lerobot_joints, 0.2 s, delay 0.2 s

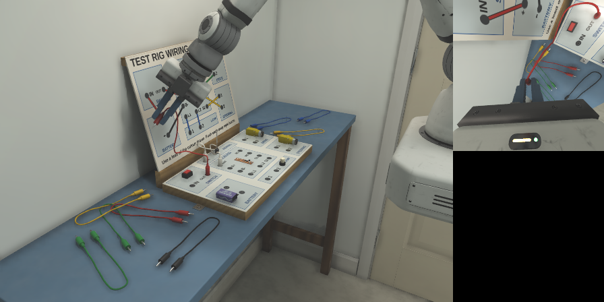R joints -25 35 106 58 6 34, 644 298 1050, 50 33 -80, -74 -32 -59, 11. Torso joints 613. Base. Camera 91 908 1346, 48 -77 -43, -85 -53 0
{"j1.pos": -25.3, "j2.pos": 34.6, "j3.pos": 105.8, "j4.pos": 57.5, "j5.pos": 6.0, "j6.pos": 33.9, "grip.pos": 10, "t1.pos": 612.9, "forward.pos": 0.0, "left.pos": 0.0, "turn_left.pos": 0.0}

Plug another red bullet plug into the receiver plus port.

{"j1.pos": -25.2, "j2.pos": 32.1, "j3.pos": 110.0, "j4.pos": 46.9, "j5.pos": 1.2, "j6.pos": 35.6, "grip.pos": 0, "t1.pos": 612.9, "forward.pos": 0.2, "left.pos": 0.0, "turn_left.pos": 0.0}
